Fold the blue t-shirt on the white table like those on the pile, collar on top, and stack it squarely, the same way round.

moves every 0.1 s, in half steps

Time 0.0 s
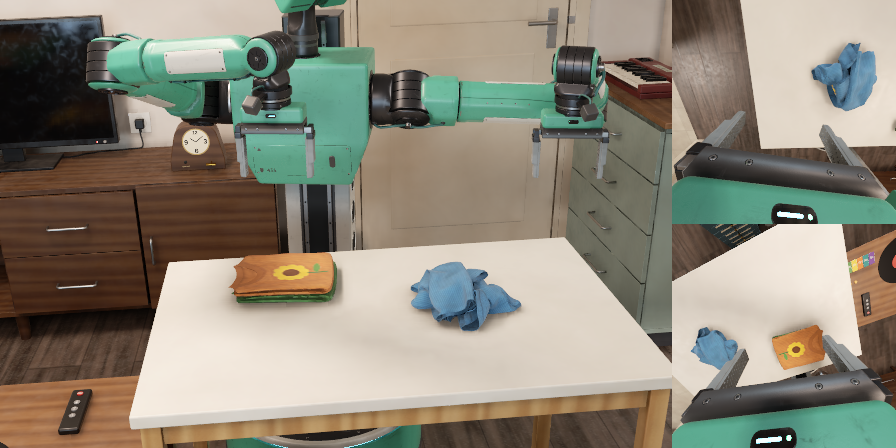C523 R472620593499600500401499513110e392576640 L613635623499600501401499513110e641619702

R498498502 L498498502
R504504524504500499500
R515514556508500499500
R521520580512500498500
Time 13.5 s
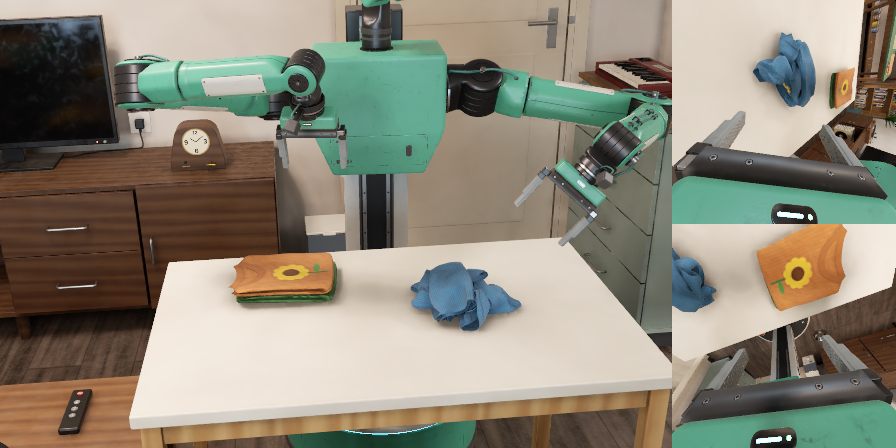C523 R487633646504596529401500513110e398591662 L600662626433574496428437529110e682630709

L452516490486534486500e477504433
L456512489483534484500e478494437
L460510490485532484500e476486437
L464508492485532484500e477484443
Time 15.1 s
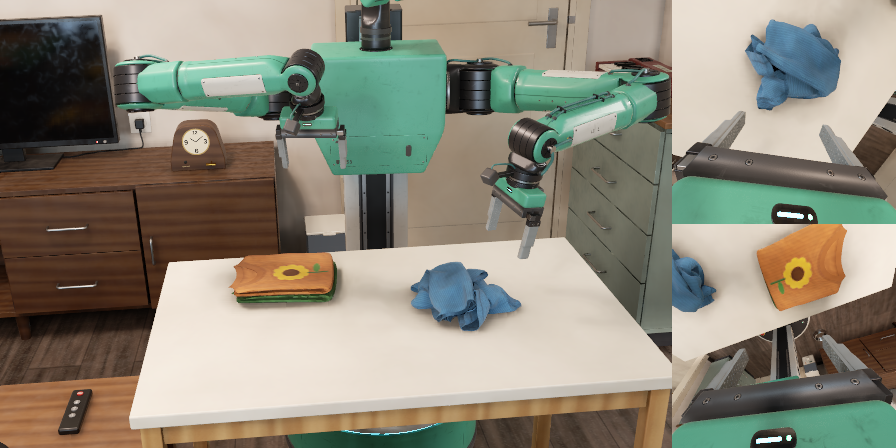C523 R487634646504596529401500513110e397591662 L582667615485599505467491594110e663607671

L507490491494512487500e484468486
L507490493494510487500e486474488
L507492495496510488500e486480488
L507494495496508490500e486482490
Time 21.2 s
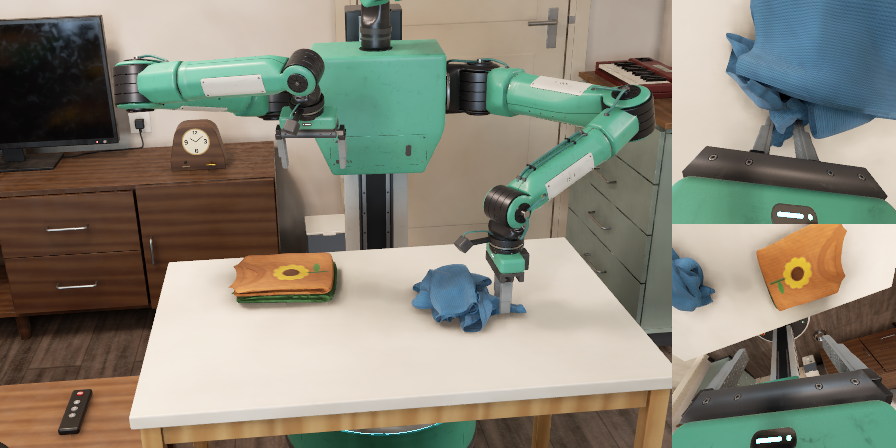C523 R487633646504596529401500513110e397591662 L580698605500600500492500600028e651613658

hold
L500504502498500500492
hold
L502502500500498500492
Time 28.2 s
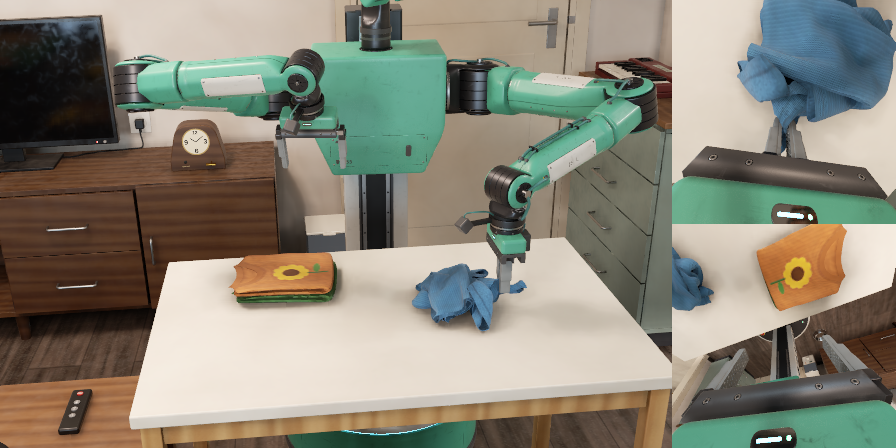C523 R487633646504596529401500513110e397591662 L580687606500600500492500600007e653609660

L500464502
L500476502e498484500
hold
hold
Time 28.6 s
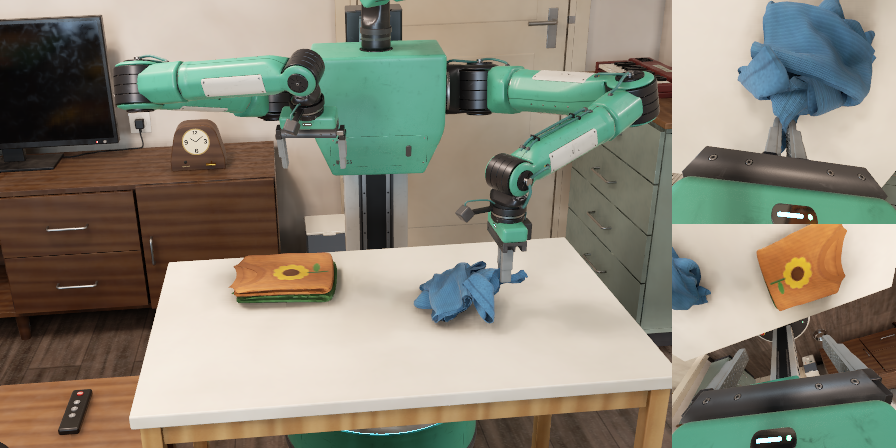C523 R487634646504596529401500513110e397591662 L580682605500600500491500600007e653606661

L498500502
hold
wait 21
R500494498493492497500 L498474500
R499490494489484494500 L496450499
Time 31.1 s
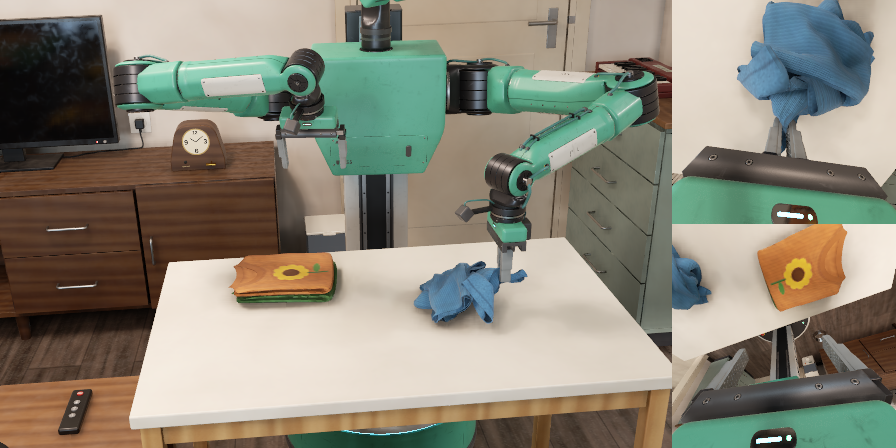C523 R487633646504596528401501511110e397591662 L580680605500600500491500600007e653605661

R497486494487480492500 L494440499
R497488494487478492500 L494442501
R499488492487480492500 L494444501
R501488492487480492500 L494444499
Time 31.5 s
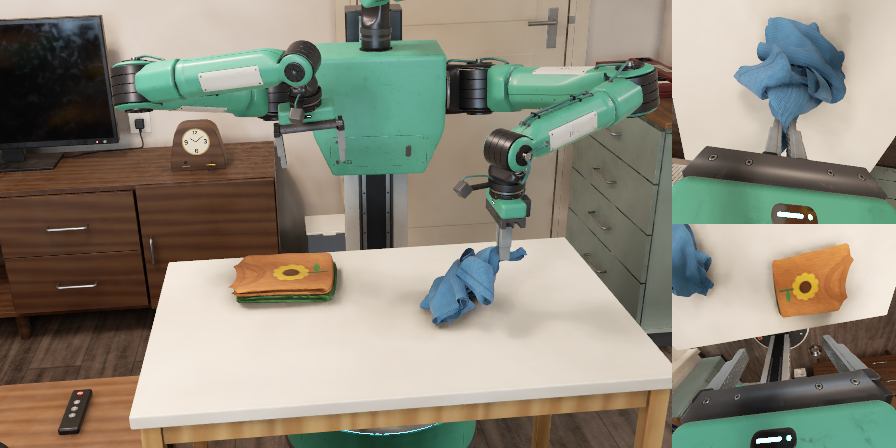C523 R486631644507598519400508495110e396592663 L579668605500600500491500600007e653600661

R499486492487480492500 L494442499e492470499
R499486492487480492500 L496442499
R499486492487480492500 L496442499
R499488494487480492500 L494444499
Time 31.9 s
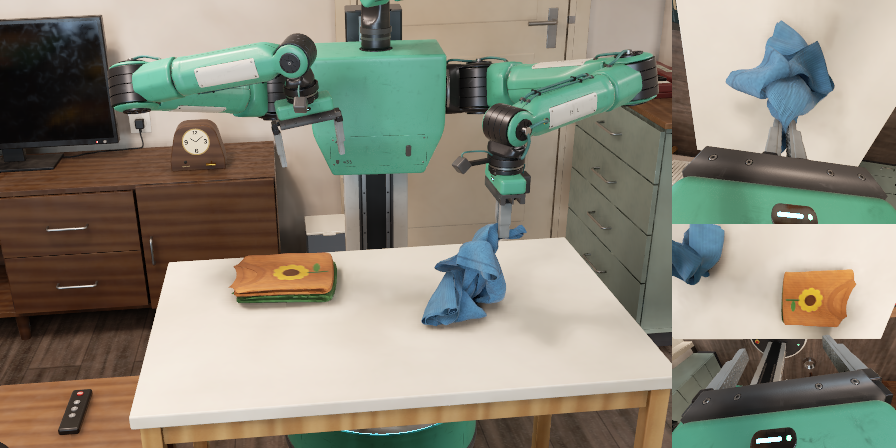C523 R486628641511599511403513479110e394592664 L578656604500600500491500600007e651595662

R501488494487480492500e491502508 L494444499
R501486494487480492500e493500507 L494442499
R499484494487480492500e491504508 L494442499
R499486492487480492500e489508508 L494442499
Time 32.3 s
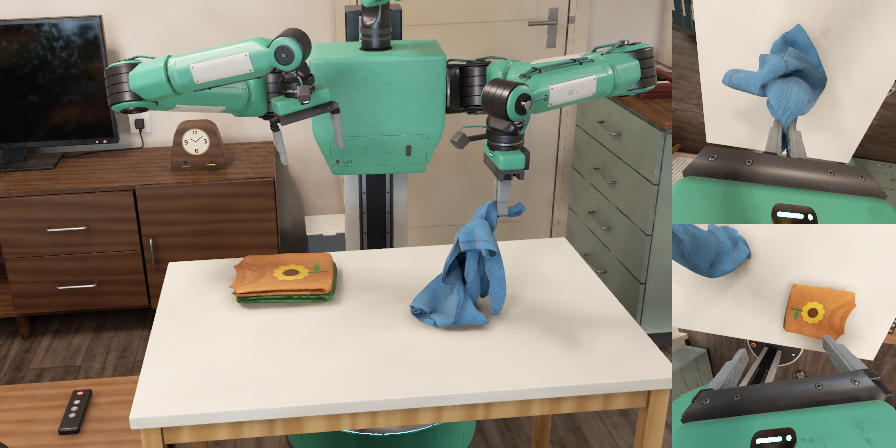C523 R486625640516599503408516463110e392593666 L576644604500600500491500600007e650590662

R501488492487480492500e489508508 L494444501
R501486494487480492500 L496444501
R501486494487480492500 L496444499
R501486494487480492500 L496442499
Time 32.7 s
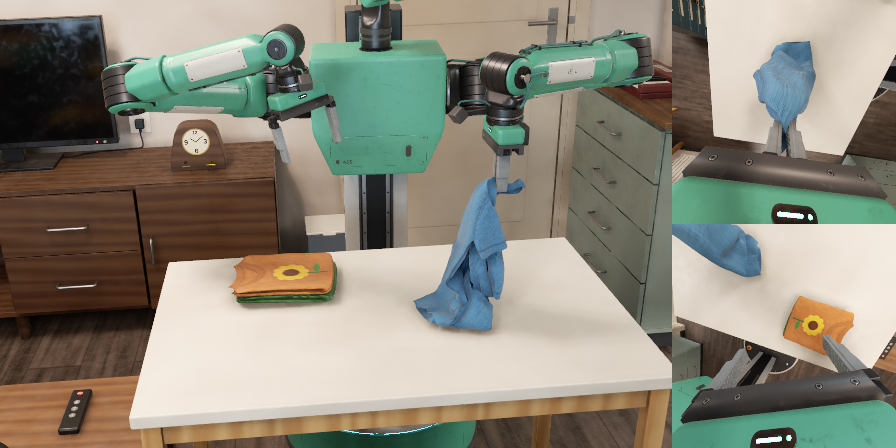C523 R486623637522598496416517448110e390594668 L575632603500600500491500600007e648585662

R499486494487480492500 L494444499e486474500
R499486494487480492500 L494444499e484470501
R501484494487480492500 L494442501
R501484494489480492500 L496442501
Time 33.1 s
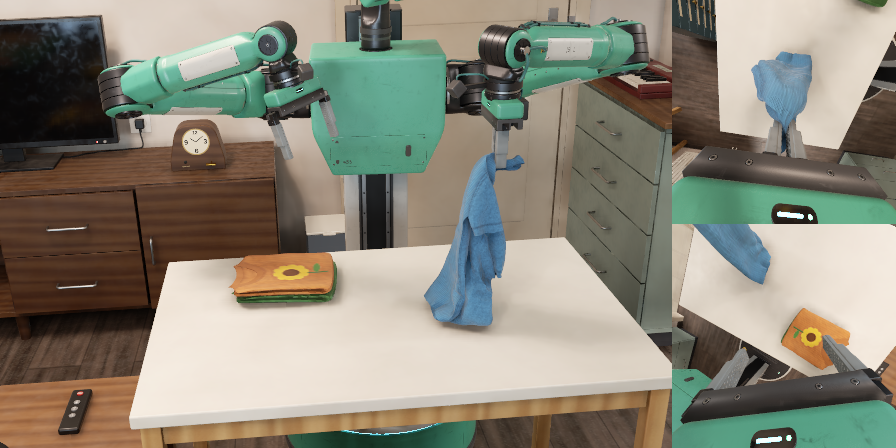C523 R486620636529595491426516434110e387596670 L574619602500600500491500600007e645579662

R501486494489480492500 L496444499
R501486494487482492500 L496444499
R501486494487482492500 L494442499
R501484494487480492500 L494442501e480474499
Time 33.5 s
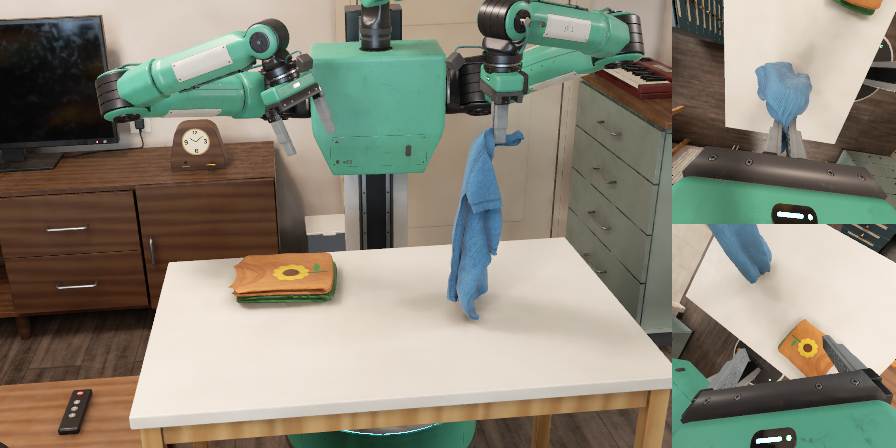C523 R487617634536592487438513423110e385598672 L573607602500600500491500600007e641575662

R501484494487480492500 L494444501e480474501
R501486496487480492500 L496444501e478474500
R501486496487480492500 L496444499e474466504
R503486495487480492500e496526499 L496444499500502500500e473458510
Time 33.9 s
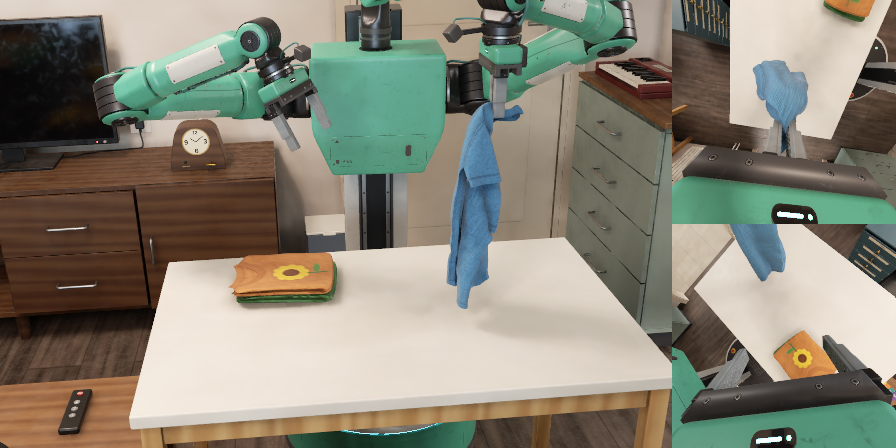C523 R487614632544588484451509413110e383601674 L572595601500600500491500600007e637568663

R506486497489482494500e515568469 L496452501e477468508
R506488499491484495500e543616438 L496462501e482480503
R504492497491488495500e573648423 L498468498e482480503
R502492498491490497500e612662415 L500468500e481476507
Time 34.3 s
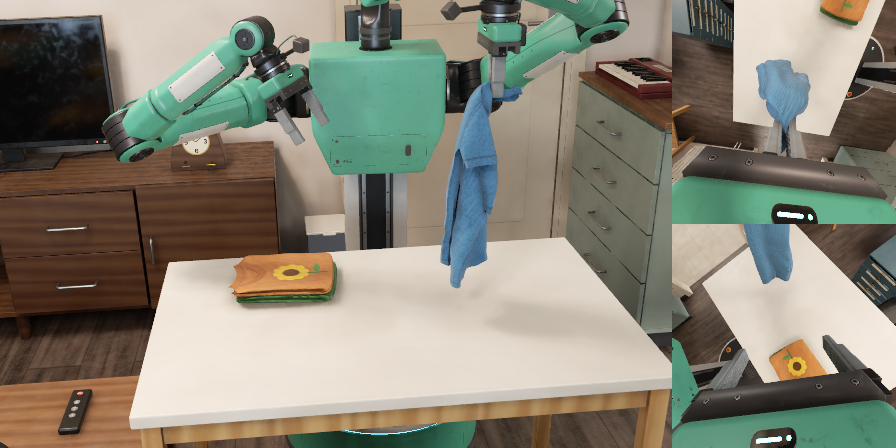C523 R488612631550585483463503407110e392622663 L571587601500600500492500600007e633562664

R498494498495492497500e643656418 L498466502e479476509
R498498500499496496500e607602450 L498464502e481480505
Re546540482 L498468502
hold
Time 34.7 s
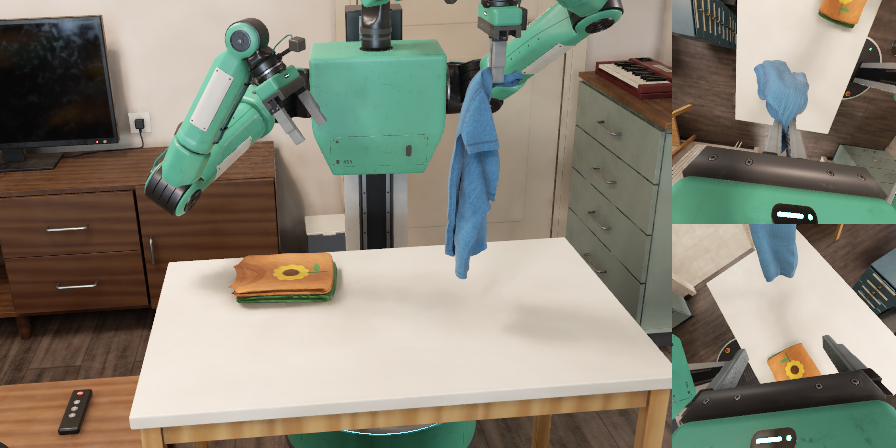C523 R487611630553583484466503406110e412644653 L570580600500600500492500600007e629557666

hold
R500498502
hold
L500498502
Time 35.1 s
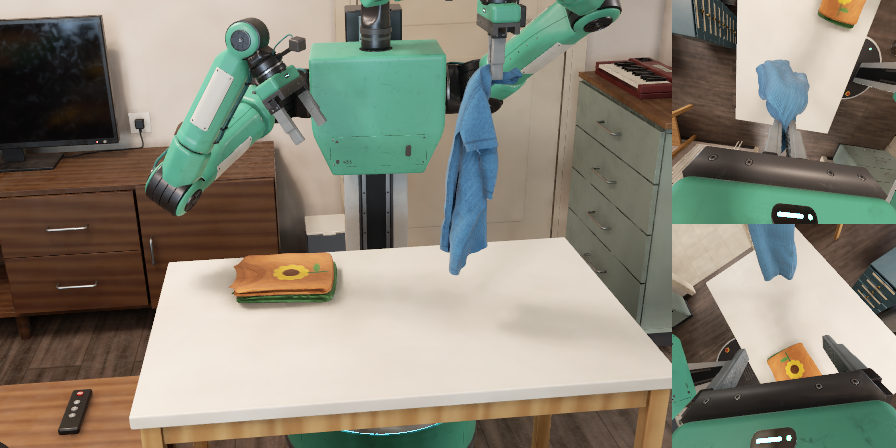C523 R487611631553583483466503406110e412644652 L570579600500600500492500600007e629557666

hold
R503498504
hold
hold
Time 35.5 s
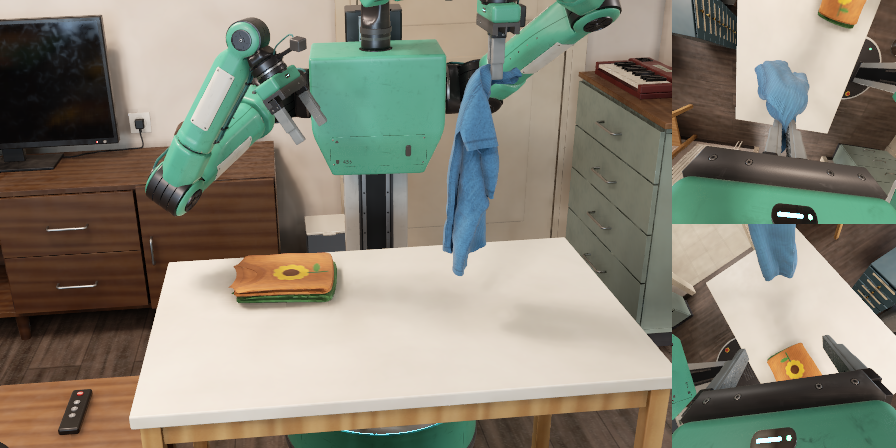C523 R487611631553583483466503406110e412644652 L570579601500600500492500600007e629557666

hold
hold
hold
hold
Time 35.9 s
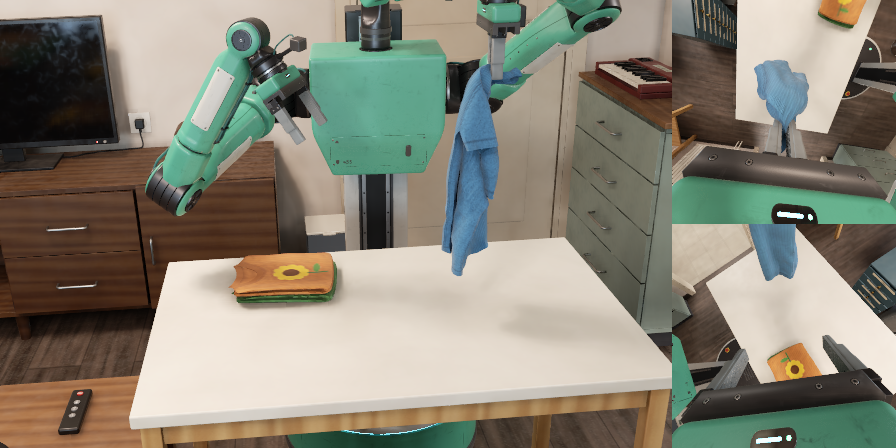C523 R487611631553583483466503406110e412644652 L570579601500600500492500600007e629557666

hold
hold
hold
R508496499497502494500e519520495
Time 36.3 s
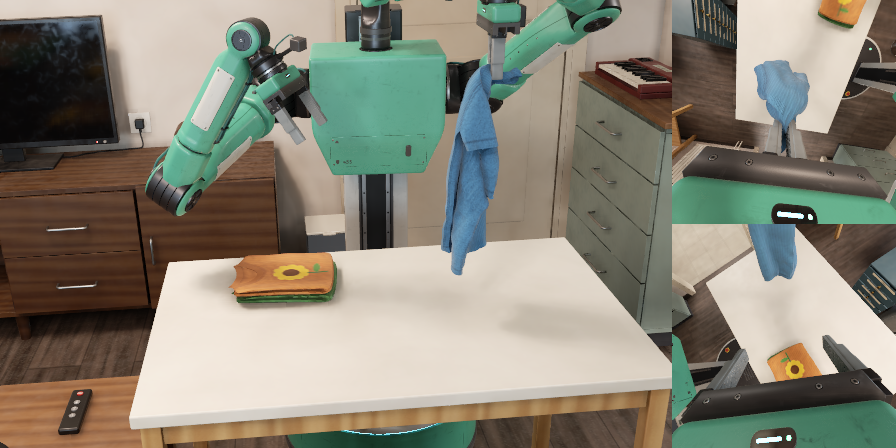C523 R487611631553583483466503406110e412644652 L570579601500600500492500600007e629557666

R510496498497502492500
hold
hold
hold
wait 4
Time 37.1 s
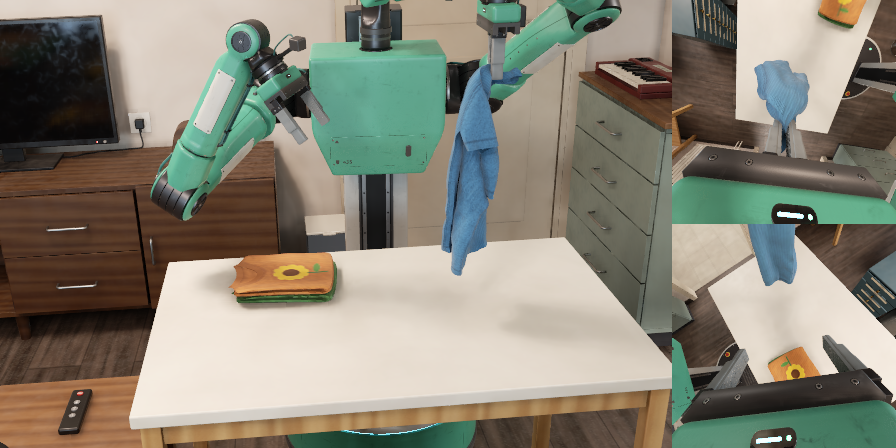C523 R489611630555581482466502406110e414646652 L570579601500600500492500600007e629557666

L501500504498486500500
L501504508498472500500
L502506510500468500500
L502506510500468502500
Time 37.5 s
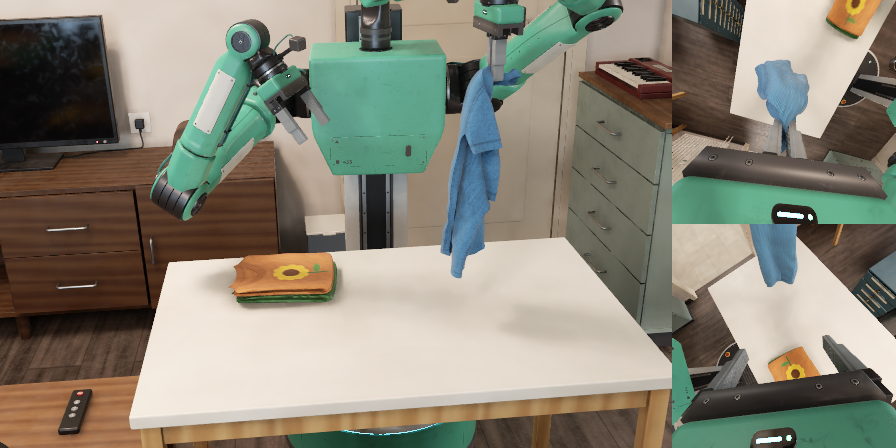C523 R489611630555581482466502406110e414646652 L570580601500600500476500597007e630557667

L499506508500468502500e501494506
L501508508500468500500
L500506510500468500500
L500506510500468500500
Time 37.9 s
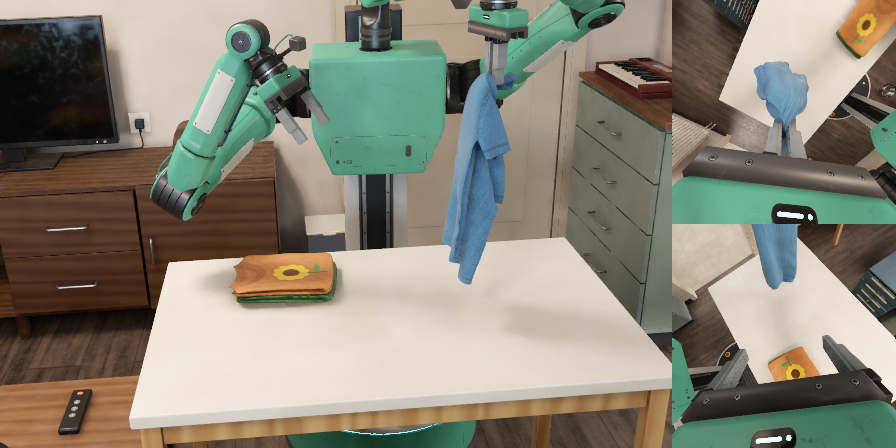C523 R489611630555581482466502406110e414646652 L570582602500600500456500590007e631555669

L502506510500468500500
L502506510500468500500
L501506508500468500500e501494506
L501506508500468500500e499492506
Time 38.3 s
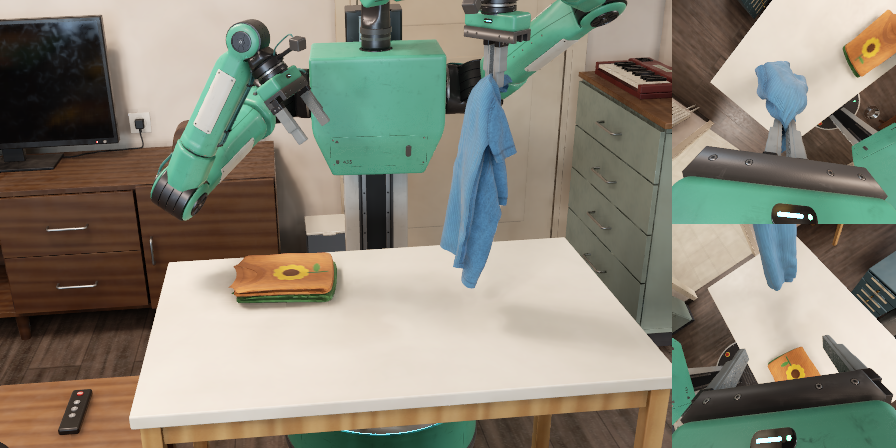C523 R489611630555581482466502406110e414646652 L571584604500600500433500575007e632554670

L500504510500468500500e501494504
L502506510500466500500e501496504
L501506508500468500500
L501506508500468500500
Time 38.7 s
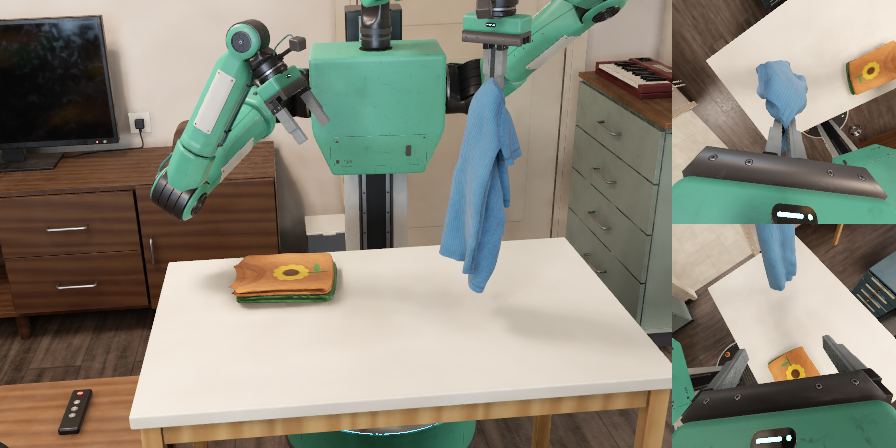C523 R489611630555581482466502406110e414646652 L571586605500600500417500556007e633553672

L499506508500468500500
L500506510500468502500
L502504510500468502500e501494508
L502506510500468500500
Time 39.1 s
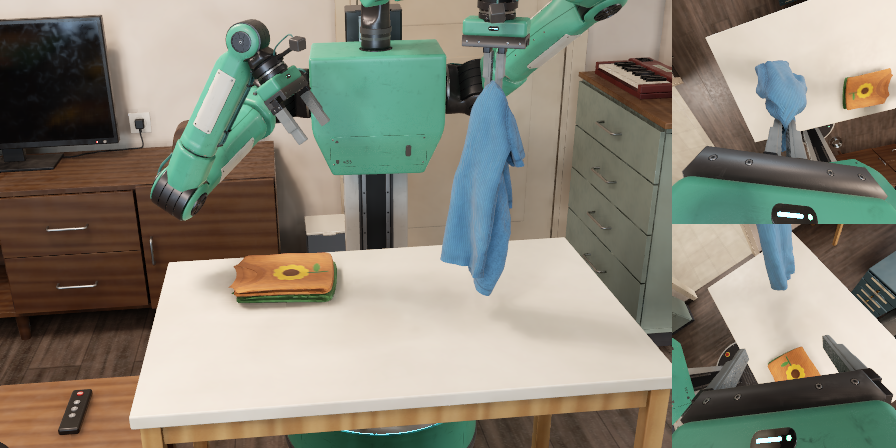C523 R489611630555581482466502406110e414646652 L571587607499600500406499534007e634552674

L500506510500468500500
L499506508500468500500
L501506508500468500500
L501506508500468500500
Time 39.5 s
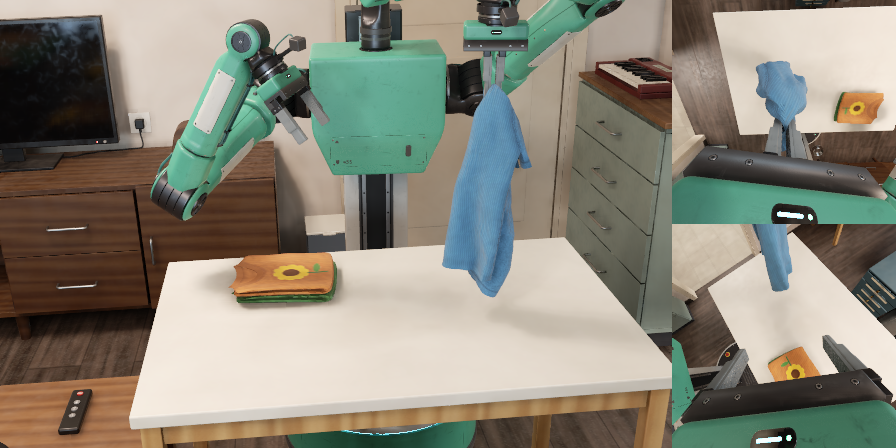C523 R489611630555581482466502406110e414646652 L571589608500600500401500510007e634551675

L502506510500468500500e497490509
L502506510500468500500
L500504510498468500500
L501506508500470500500
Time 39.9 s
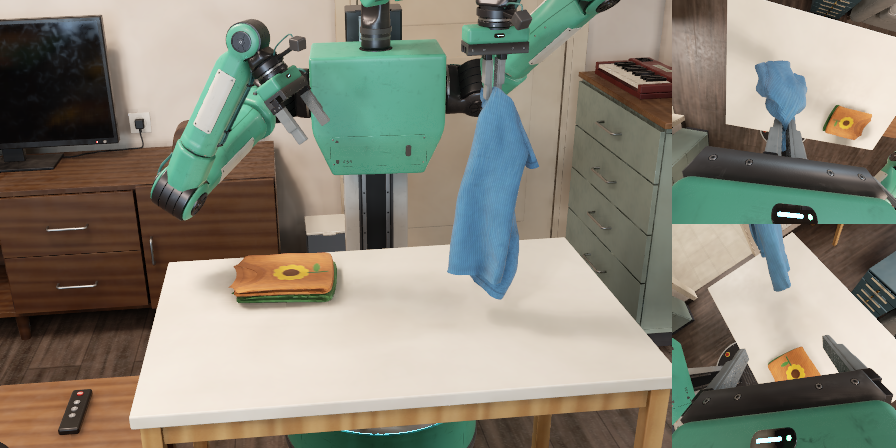C523 R489611630555581482466502406110e414646652 L571591610500600499401500486007e635549678

L501502506500482500500
hold
hold
L500498502
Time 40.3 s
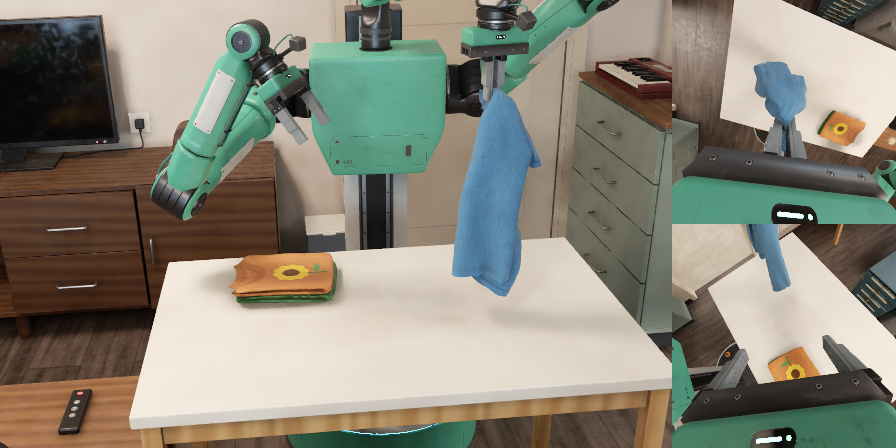C523 R489611630555581482466502406110e414646652 L571591610500600500402500478007e635549678

hold
L500498502500498500500
hold
hold
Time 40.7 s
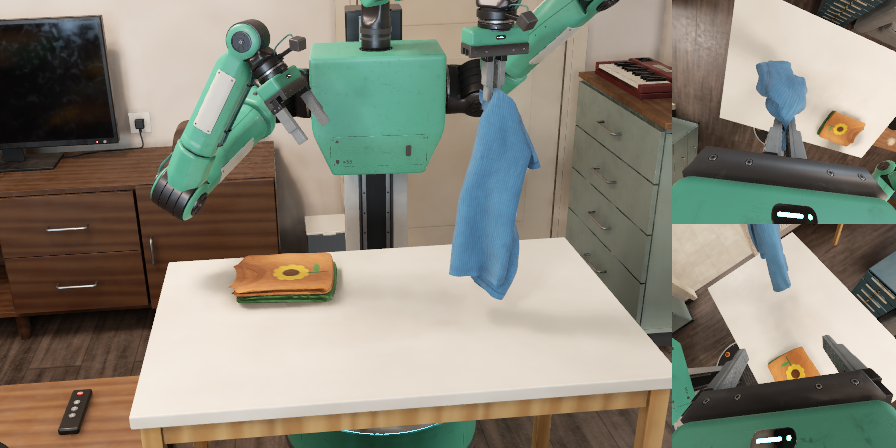C523 R489611630555581482466502406110e414646652 L571591610500600500403500477007e635549678

hold
hold
hold
hold
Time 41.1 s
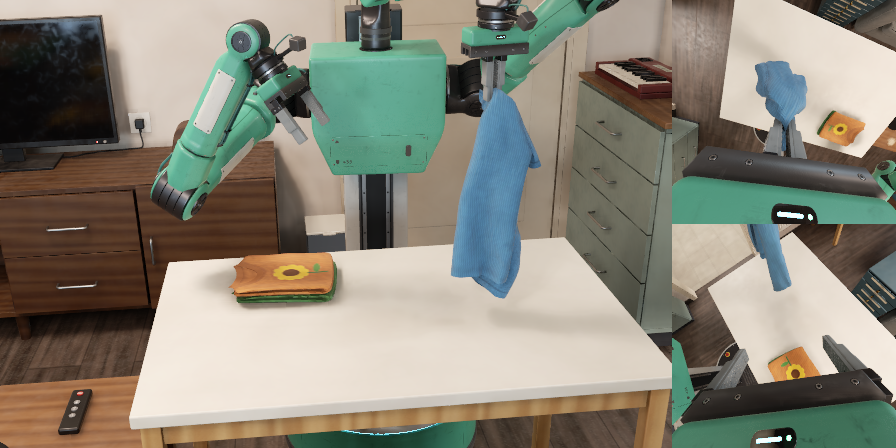C523 R489611630555581482466502406110e414646652 L571591610500600500403500477007e635549678

hold
hold
hold
hold
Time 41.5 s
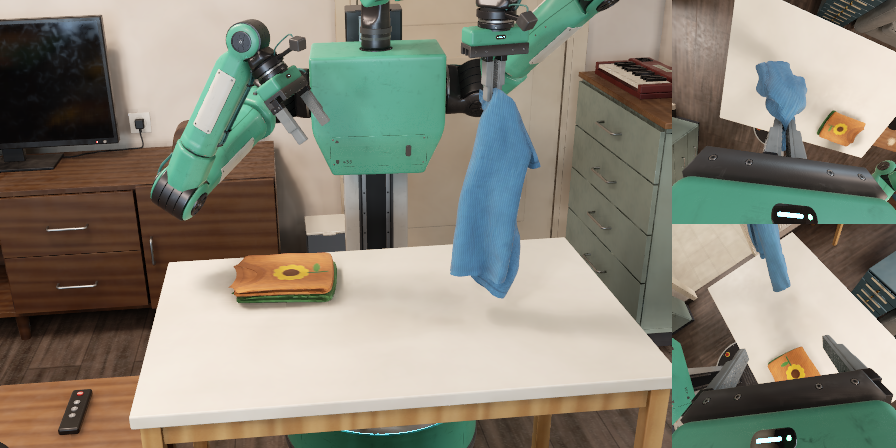C523 R489611630555581482466502406110e414646652 L571591610500600500403500477007e635549678

hold
hold
hold
hold
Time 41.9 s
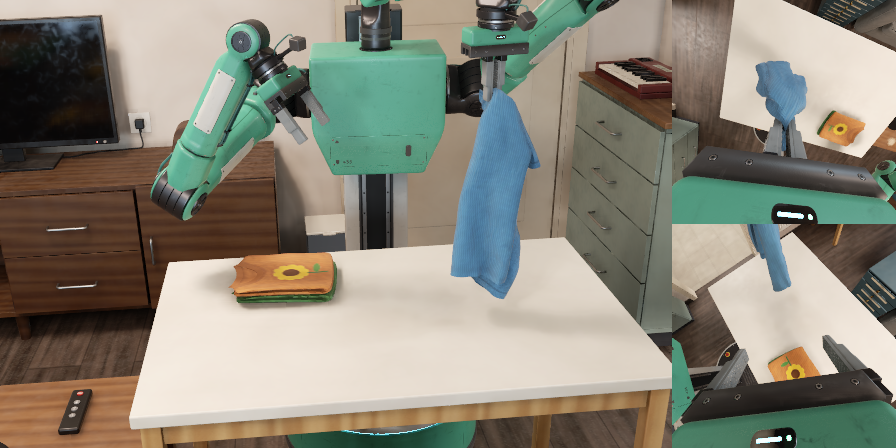C523 R489611630555581482466502406110e414646652 L571591610500600500403500477007e635549678

R503498504
R508496509504498497500
R517494516507498493500e498498500
R528492522513500490500e492492501
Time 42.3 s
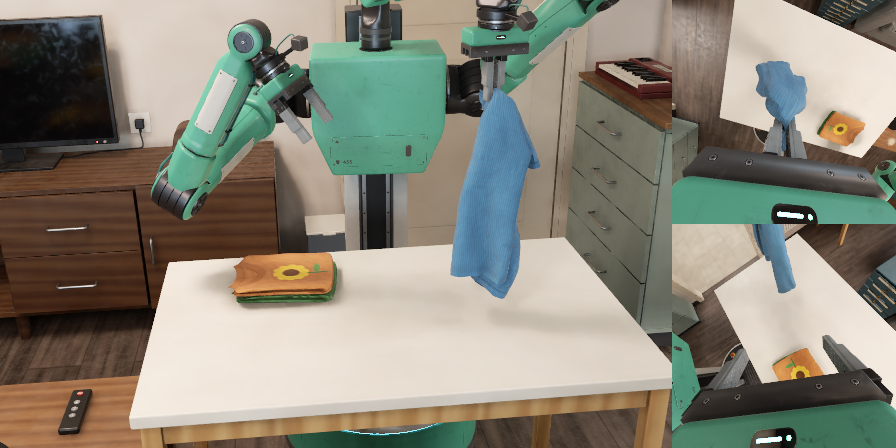C523 R491610632557581485467506406110e415646651 L571591610500600500403500477007e635549678

R535490531518500487500e490486502
R543486540524500486500e492484499
R546484549530502485500e490482500
R550480559540502481500e486480502
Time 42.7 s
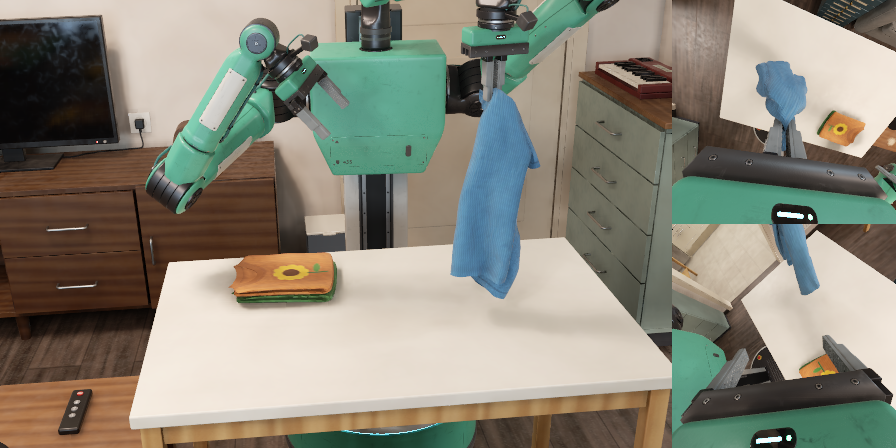C523 R501608641566575500467529410110e412642651 L571591610500600500403500477007e635549678

R554476568547502480500e483476505
R555472574558504483500e486474502
R551464579568506485500e484474503
R548456581579510489500e481470505
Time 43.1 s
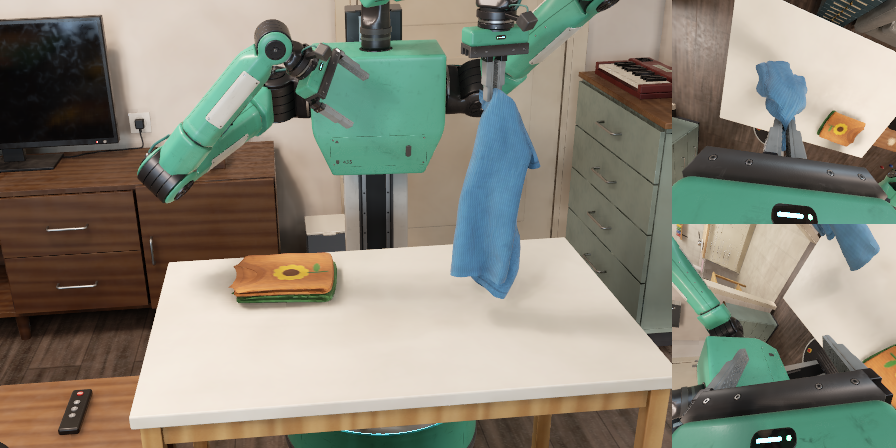C523 R512601657575560529469569435110e409636652 L571592610500600500403500477007e635549678

R545448580590512494500e477466508
R542440572601514498500e475464510
R538432559610516504500e477468510
R535426539619518511500e478466512
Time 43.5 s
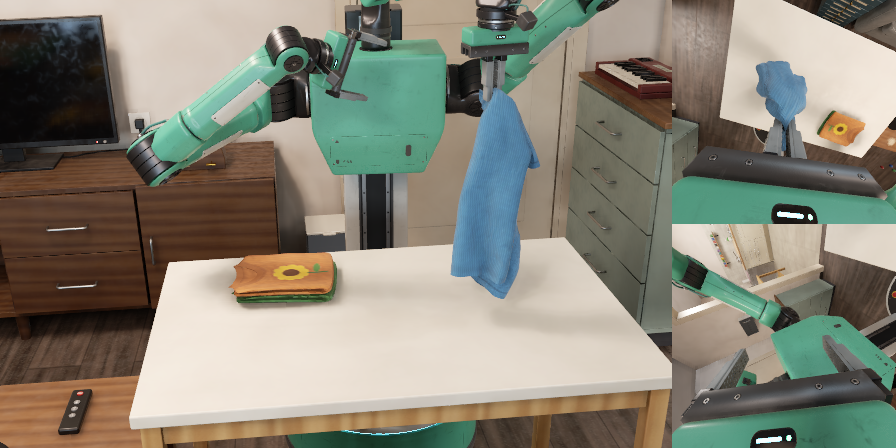C523 R521588671579528555463593505110e404628653 L571591610500600500403500477007e635549678

R535424517626520516500e476464514
R535424488633522521500e478466514
R532432462637522522500e476472516
R527440443639518522500e480474515
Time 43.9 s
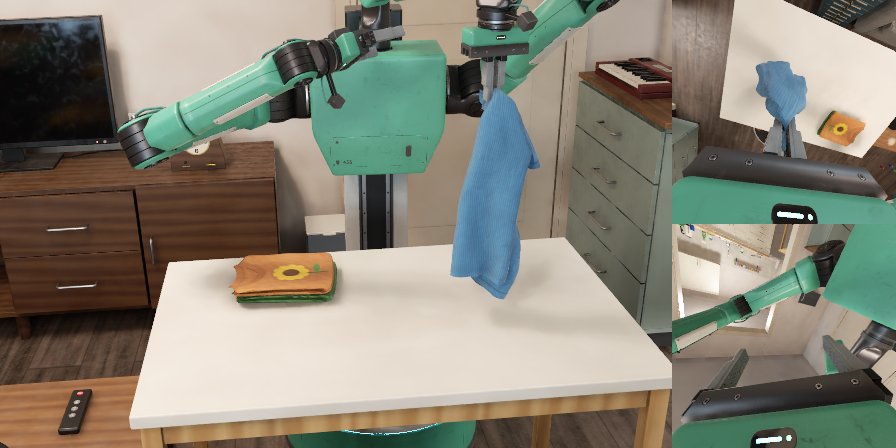C523 R528575668586492551458548577110e399619656 L571592610500600500403500477007e635549678

R518448436637512520500e480476515
R514460435633506519500e484480513 Le497502496
R511474429630504517500e486482512 Le497502496
R510494423630504515500e488484512 Le498500498
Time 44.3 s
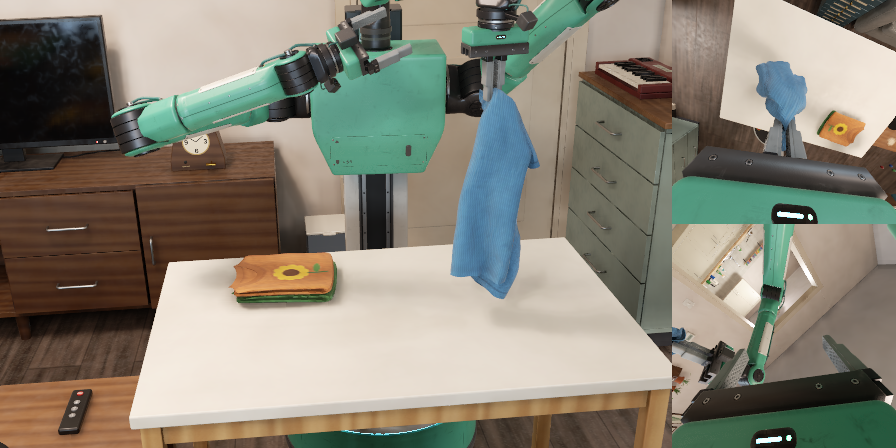C523 R532566651592467519464443574110e395614659 L571591610500600500403500477007e635549678

R507514420630504515500
R503532420626504514500
R503548429621506511500
R500562437617508509500
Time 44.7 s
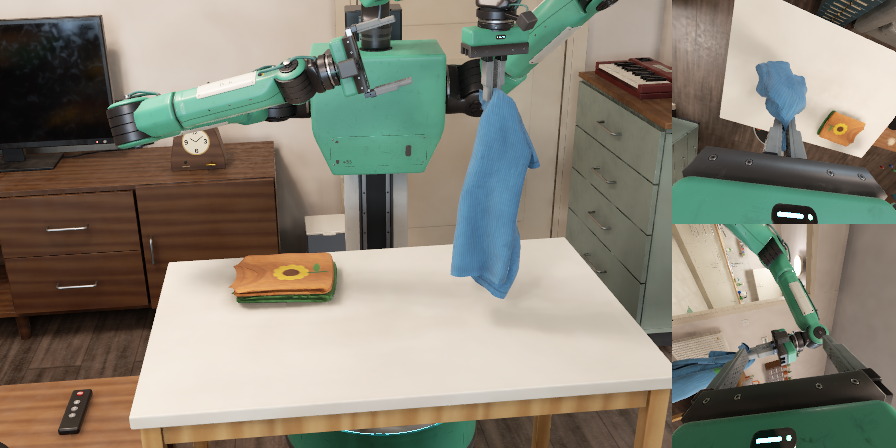C523 R533575634596475486475403496110e393611662 L571591610500600500403500477007e635549678

R496572448613510510500
R491578459607510509500
R489582471599512508500
R487580482591512510500
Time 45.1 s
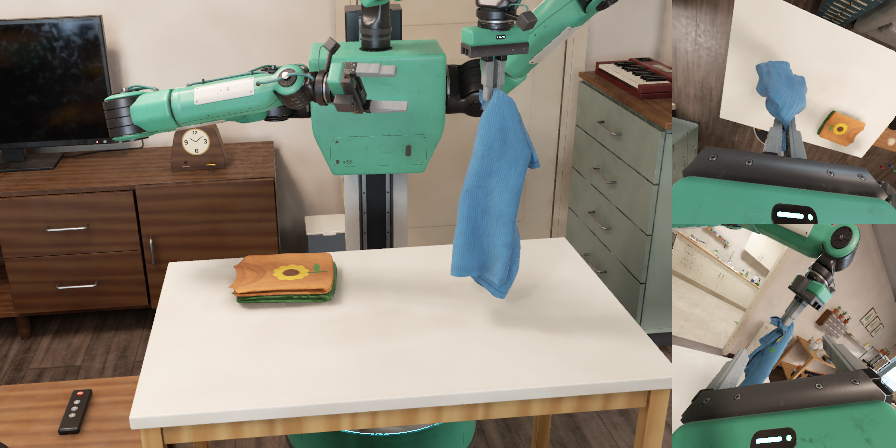C523 R531592625595502468478432430110e390608665 L571591610500600500403500477007e635549678

R485576492582512509500
R484570503574514508500
R485564508566514508500e497496505
R487554510556512507500e497490505
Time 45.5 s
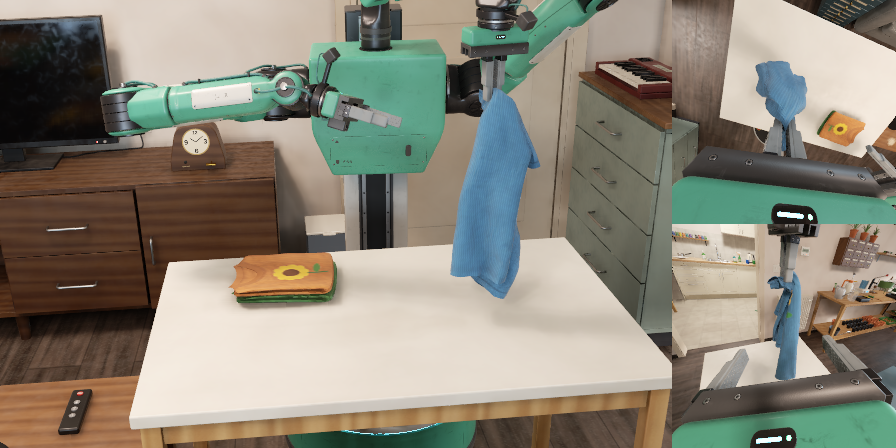C523 R527605625591523466473472408110e388606667 L571591610500600500403500477007e635548678

R488542512544510507500e497490505
R490532512535508504500e497492505
R491524509527506504500
R495514509517502503500
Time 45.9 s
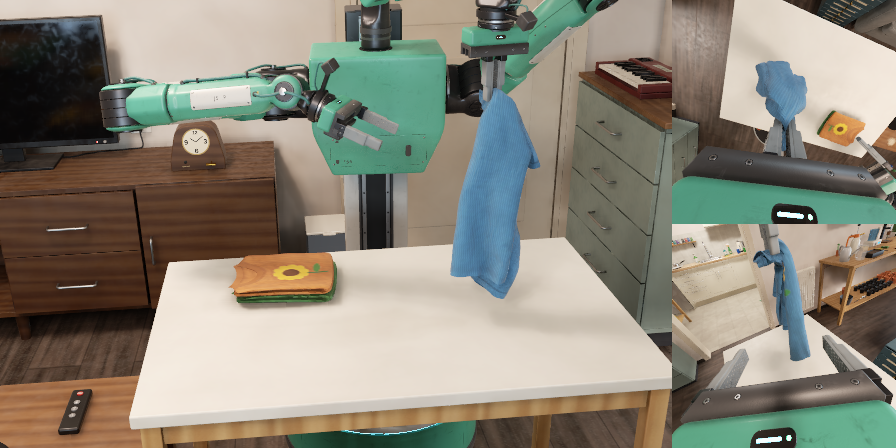C523 R525614627588537469467499405110e387604668 L571591610500600500403500477007e635548678

R499506506
hold
hold
hold
L500498502500490500500
